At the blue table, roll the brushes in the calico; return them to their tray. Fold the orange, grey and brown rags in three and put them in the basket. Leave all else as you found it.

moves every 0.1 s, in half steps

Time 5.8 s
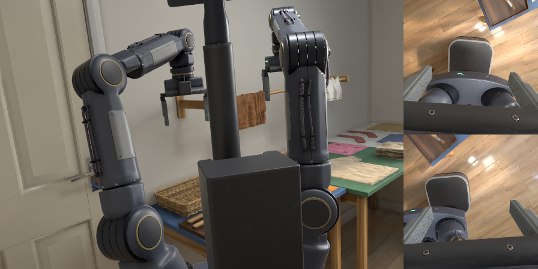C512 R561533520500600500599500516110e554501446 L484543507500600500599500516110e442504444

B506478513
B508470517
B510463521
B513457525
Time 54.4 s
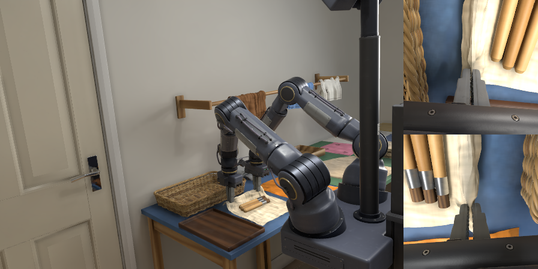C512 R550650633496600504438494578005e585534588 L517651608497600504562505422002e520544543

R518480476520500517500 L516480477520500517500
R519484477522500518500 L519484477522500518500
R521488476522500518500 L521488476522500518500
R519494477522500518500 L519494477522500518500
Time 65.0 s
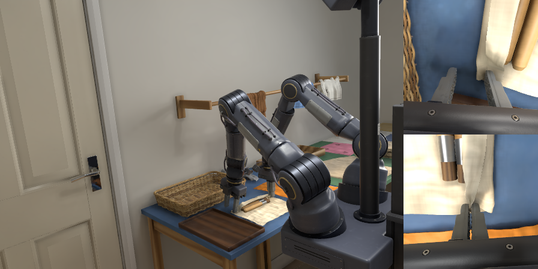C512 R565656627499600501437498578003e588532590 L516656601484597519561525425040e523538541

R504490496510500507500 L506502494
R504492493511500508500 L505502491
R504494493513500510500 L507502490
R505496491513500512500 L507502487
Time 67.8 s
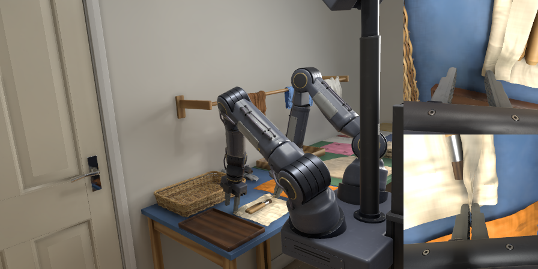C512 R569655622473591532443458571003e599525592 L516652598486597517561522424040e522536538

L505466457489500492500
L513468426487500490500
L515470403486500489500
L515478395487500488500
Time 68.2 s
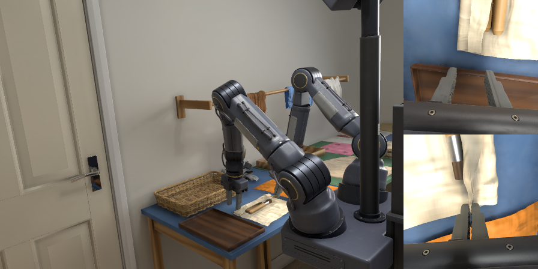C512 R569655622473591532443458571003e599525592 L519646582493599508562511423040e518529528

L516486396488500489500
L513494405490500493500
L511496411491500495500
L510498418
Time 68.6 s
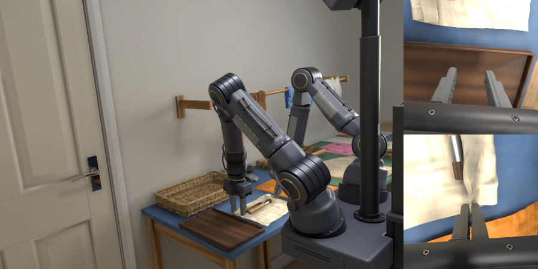C512 R569655622473591532443458571003e599525592 L521645563498600502563503422040e516523517

L508500422496500496500
L507500432
L505500449497500497500
L504498470
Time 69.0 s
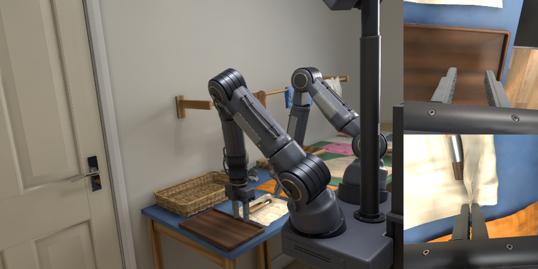C512 R569655622473591532443458571003e599525592 L522645551500600500563500422040e516520510

L503498489
hold
hold
R501496499499500499500
R503494497497500497500
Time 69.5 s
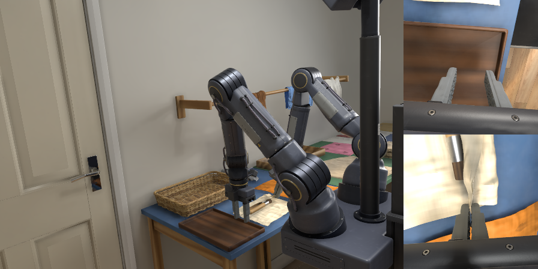C512 R569655622473591532443458571003e599525592 L522645550500600500563500422040e516520509

R503492497497500497500
R503492497497500497500
R503494497497500497500
R503494497497500497500
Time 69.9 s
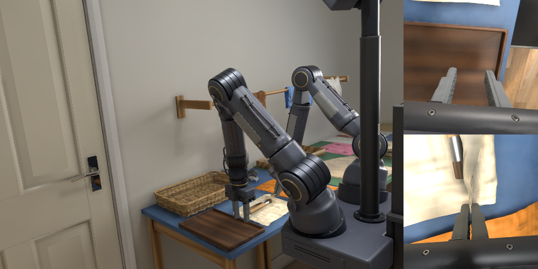C512 R569653622475592530442461572003e599524590 L522645550500600500563500422040e516520509

hold
hold
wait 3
R503500500
hold
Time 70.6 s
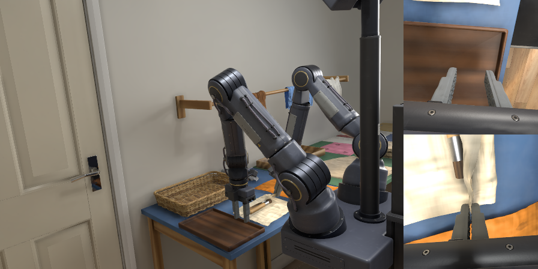C512 R569653622476593529442462572003e599523589 L522645550500600500563500422040e516520509

hold
hold
hold
R501500496499500499537
R503500494
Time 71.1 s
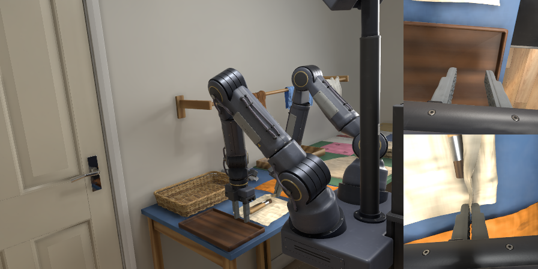C512 R569653621476593528442463572003e599523589 L522645550500600500563500422040e516520509

R503502494499500499500
R504502493497500497500
R503502491
R500500492499500499500
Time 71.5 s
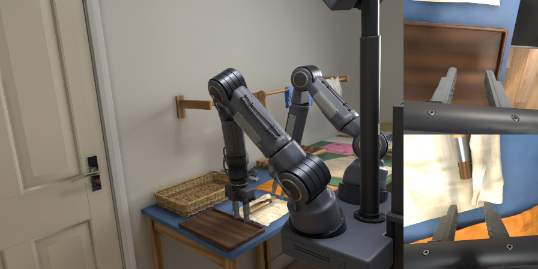C512 R570654620478594527441465573040e598524588 L522645550500600500563500422040e516520509

R498500490
R494500489
R487500482
R480500475
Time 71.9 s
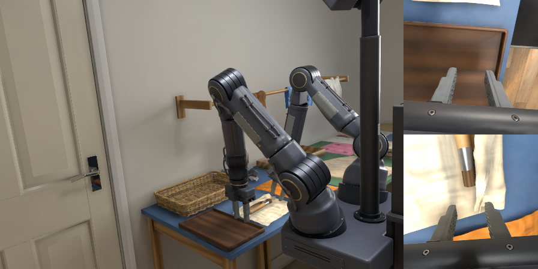C512 R568654617478594527441465573040e596524586 L523645550500600500563500422040e516520509

R477498472
R478498474
R480498472
R482500469
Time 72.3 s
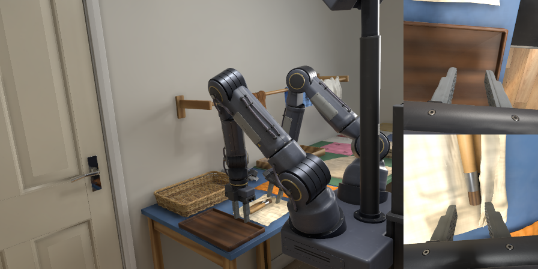C512 R563654612478594527441465573040e591524580 L522645550500600500563500422040e516520509

R484500468
R484500471
R480500472
R478498476
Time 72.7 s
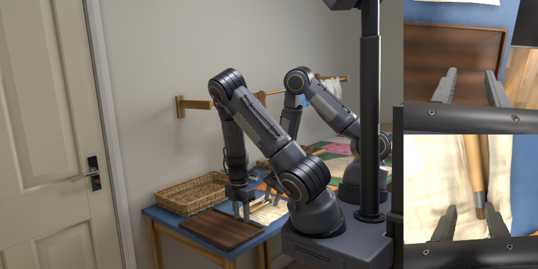C512 R559654606478594527441465573040e587524574 L522645550500600500563500422040e516520509

R475498476
R477500478
R477500478
R476498479
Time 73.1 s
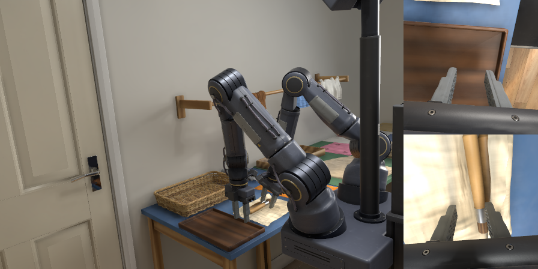C512 R554654601478594527441465573040e583525567 L522645550501600500563500422040e516520509

R474498478
R475498476
R474500478
R474500478
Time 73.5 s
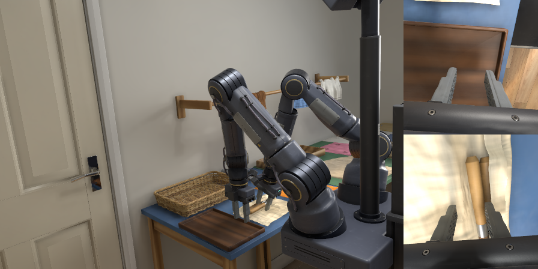C512 R548654597478594527441465573040e580526560 L522645550501600500563500422040e516520509

R476498479
R474498481
R474498481
R474500481
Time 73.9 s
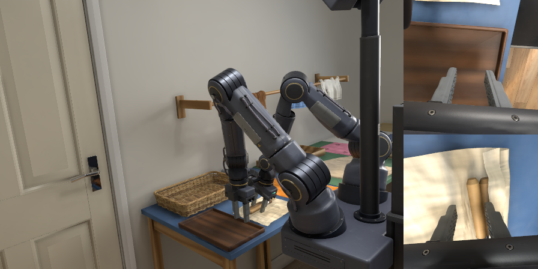C512 R542654593478594527441465573040e577528553 L522645550501600500563500422040e516520509

R476498479
R477498481
R473498479
R473500479e489514465
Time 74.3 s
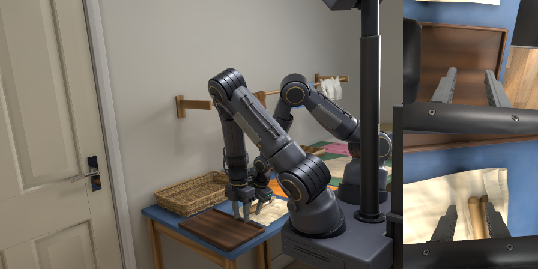C512 R537654588478594527441465573040e575530546 L522645550501600500563500422040e516520509

R474500481e491514466
R477498481e492512470
R481498485e494510478
R487498488e495508485
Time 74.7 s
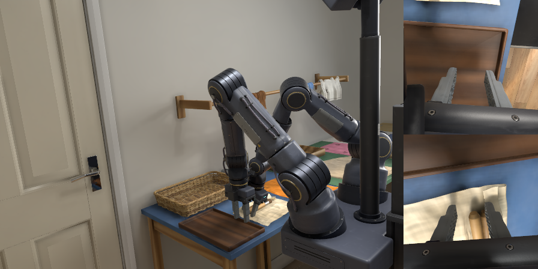C512 R532654585478594527441466573040e573532540 L522645550501600500563500422040e516520509

Re497506492
hold
R503500500
hold
R501498501497502500540
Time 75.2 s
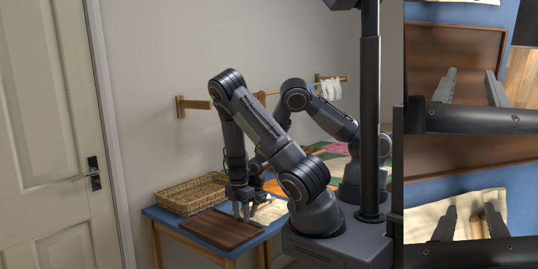C512 R531654584478594527441465573040e573533538 L522645550501600500563500422040e516520509

R503490506494508500540
R503480511492514500540
R505472515487520499540
R505470518484526499533
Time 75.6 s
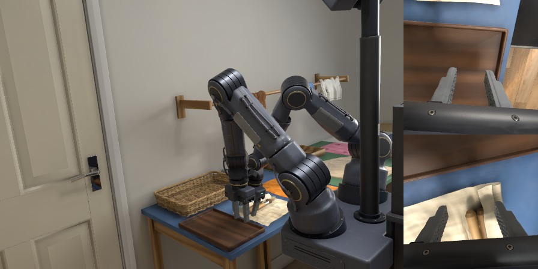C512 R532651586481595523448470580074e574531540 L522645550501600500563500422040e516520509

R506472520486528497500e503496503
R505476521487528499500e499502501
R506484520487528499500
R506490520489530500500
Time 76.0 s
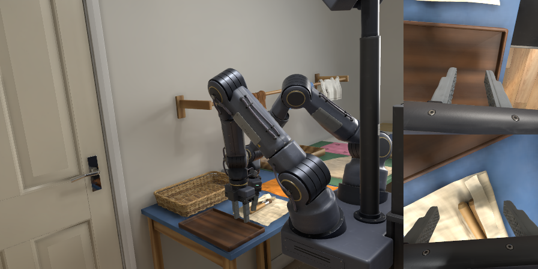C512 R532646591486598516465480592092e575531541 L522645550501600500563500422040e516520509

R507496518490530499500
R507498518492530500500
R509498520492530500500
R507498518492530500500
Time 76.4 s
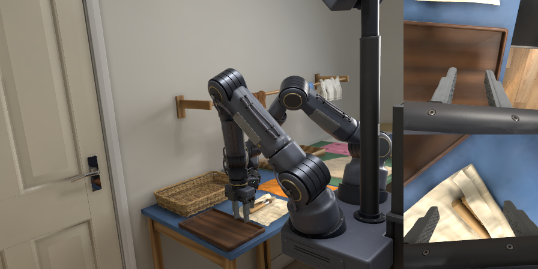C512 R533646595490599512486486598092e573532544 L522645550501600500563500422040e516520509

R507498518493532499500
R509498520493532499500
R509498520494532500500
R510498521494534500500e489514506
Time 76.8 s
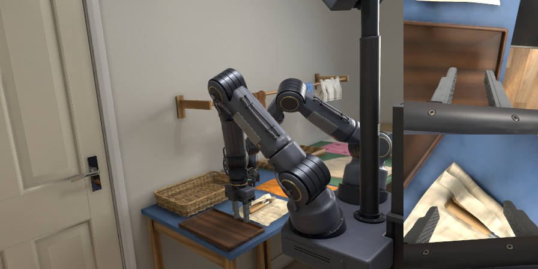C512 R535646599493599509509491599092e572534546 L522645550501600500563500422040e516520509

R509498520494534500500e489516506
R509498520493532499500e490514510
R509498520493532499500e490514513
R510498521494534500500e489514512
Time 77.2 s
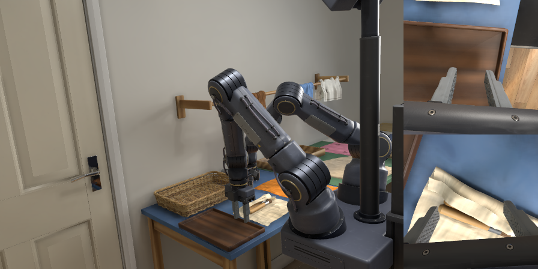C512 R536646603495600506532496594092e570537547 L522645550501600500563500422040e516520509

R508500521494534500500
R508500521496534499500
R508500524494534497500
R508504524494534497500
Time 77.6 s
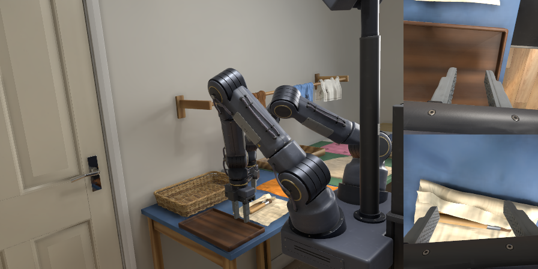C512 R537646608498600503555499584092e567540550 L522645550501600500563500422040e516520509

R508512527494536497500
R506522525496536496500
R503522520497524497500
R504520510
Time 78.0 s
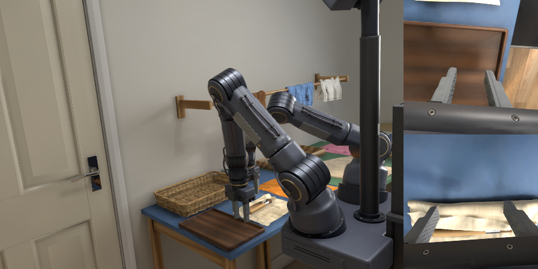C512 R538650613501600500572500569092e565545555 L522645550501600500563500422040e516520509

R503514503501502501500
R503512500
R501510499e494512500
R501508499e494512500
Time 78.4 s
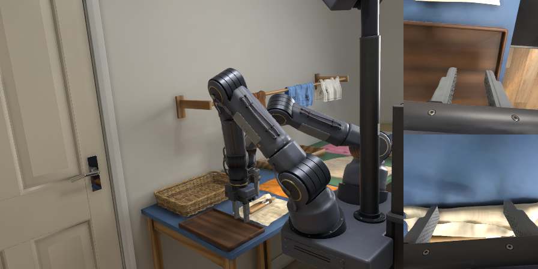C512 R538653613500600500573500568092e564547555 L522645550501600500563500422040e516520509

R501504499
hold
hold
R504498496
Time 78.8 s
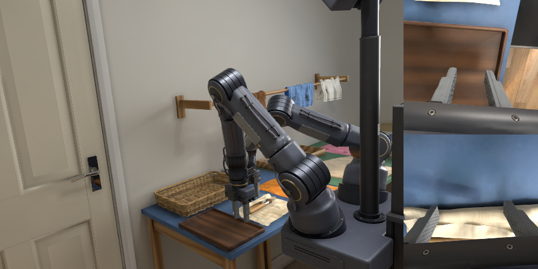C512 R538653613500600501573500568092e564548555 L522645550501600500563500422040e516520509

R508498491
R511498488
R512500487
R512500487
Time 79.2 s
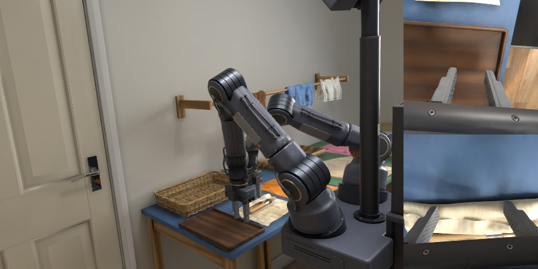C512 R540653611500600501573499568092e564546554 L522645550501600500563500422040e516520509

R514498486
R514498486
R514500486
R512500487
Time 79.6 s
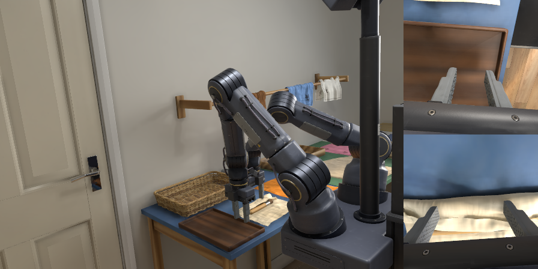C512 R543653608500600501573500568092e565544552 L522645550501600500563500422040e516520509

R511498488
R508498491
R507500493
hold
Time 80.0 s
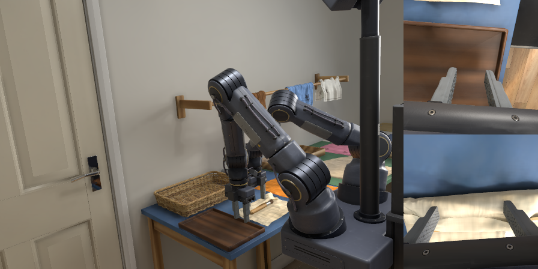C512 R544653606500600501573500568092e566543551 L522645550501600500563500422040e516520509

R504498498
hold
hold
hold
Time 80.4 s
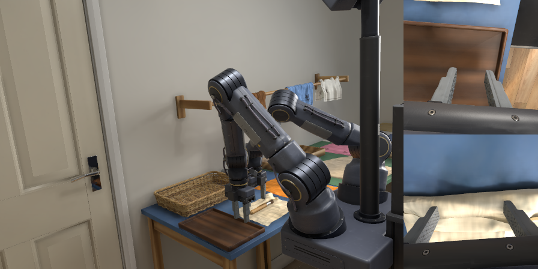C512 R544653606500600500573500568092e566543551 L522645550501600500563500422040e516520509

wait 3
R501498499
R504498496
R506498494
R510498493
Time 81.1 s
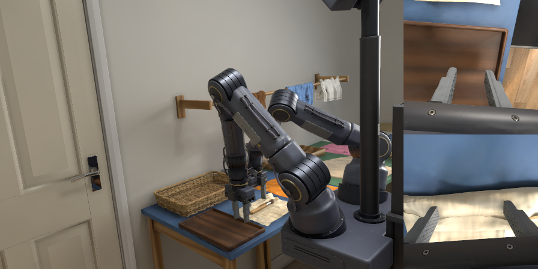C512 R544653606500600501573500568092e566543550 L522645550501600500563500422040e516520509

R513498490e500500492
R512498487
R514498486
R512498487
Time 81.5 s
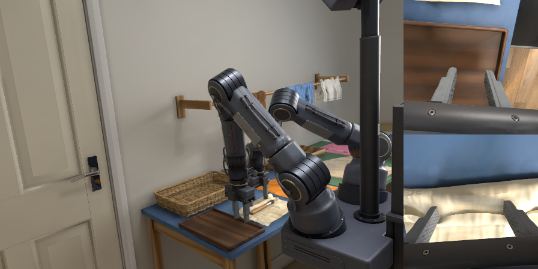C512 R547653603500600501573500568092e566542548 L522645550501600500563500422040e516520509

R511500488
R510500490
R508498491
hold
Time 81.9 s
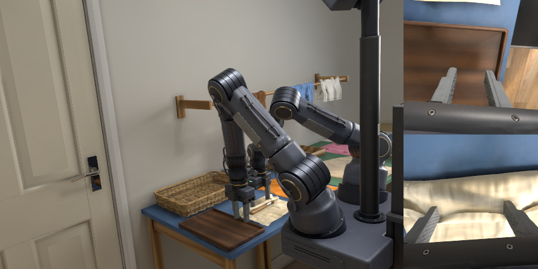C512 R548653601500600501573500568092e567540547 L522645550501600500563500422040e516520509

hold
hold
hold
R507500496
R510500493
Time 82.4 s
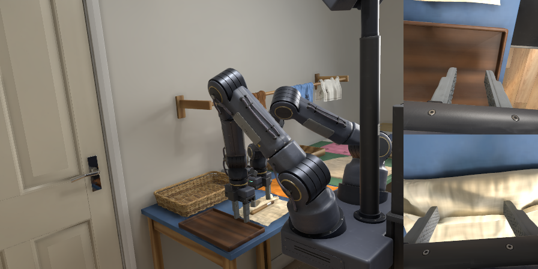C512 R549653601500600501573499568092e567540547 L522645550501600500563500422040e516520509

R510498490
R511498488
R512500487
R512500487
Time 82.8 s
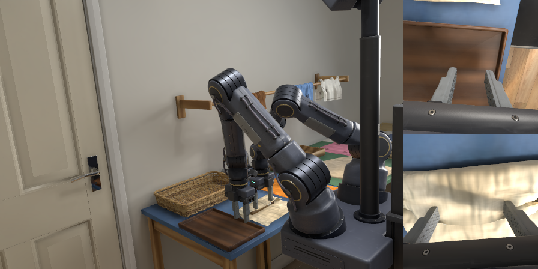C512 R551653599500600501573500568092e568539546 L522645550501600500563500422040e516520509

R511498488
R511498488
R511500488
R511502488
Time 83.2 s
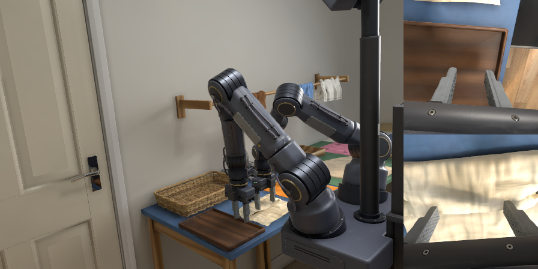C512 R553653597500600501573500568092e569537545 L522645550501600500563500422040e516520509

R511504488
R508504491
R507506493
R506506494e496506499
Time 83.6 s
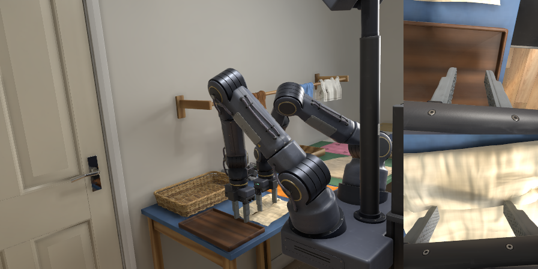C512 R554654595500600501573500568092e570537545 L522645550501600500563500422040e516520509

R507508496e496508499
R506508497e496508502
R503506497
R503504497
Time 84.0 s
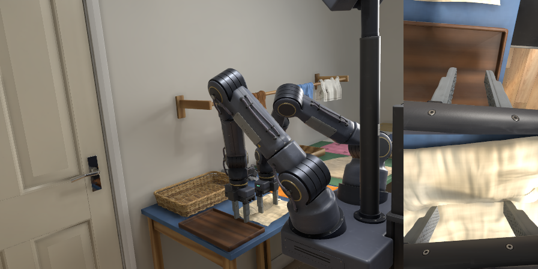C512 R555656594500600500573500568092e569538544 L522645550501600500563500422040e516520509

hold
hold
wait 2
R500502503
R499504504
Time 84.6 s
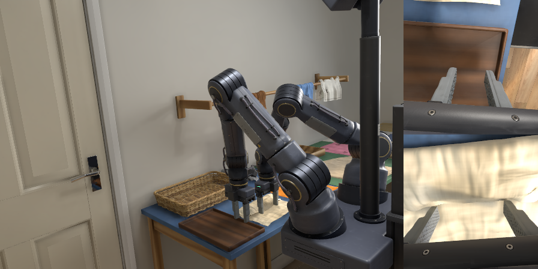C512 R555657594500600501573500568092e569538545 L522645550501600500563500422040e516520509

R497504506
R496504504
R496502504
R499500504
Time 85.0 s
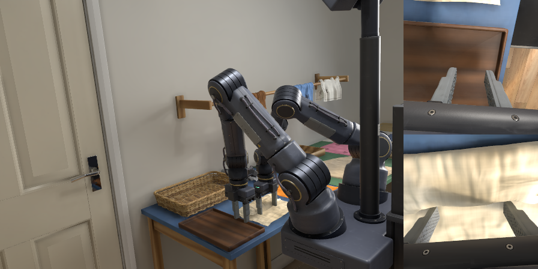C512 R554658595500600500573500568092e568540546 L522645550501600500563500422040e516520509

R503496500
R507494493
R508488491
R507480493
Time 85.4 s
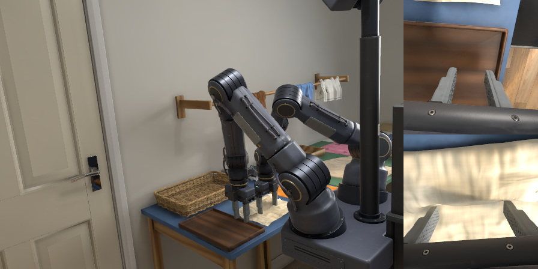C512 R554657594500600501573500568092e569538545 L522645550501600500563500422040e516520509

R500470503
R492464511
R479474524e496504504
R471486536e486518514
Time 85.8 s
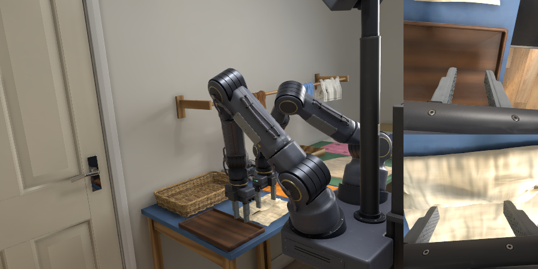C512 R552651597500600501573500568092e570536544 L522645550501600500563500422040e516520509

R463494545e482526524
R463498545e484526529
R471502536e485524527
R481506526e488520521
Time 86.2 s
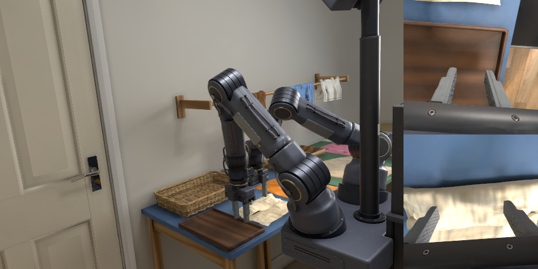C512 R545650605500600500573499568092e567541549 L522645550501600500563500422040e516520509

R489510514
R492510509
hold
R500502503
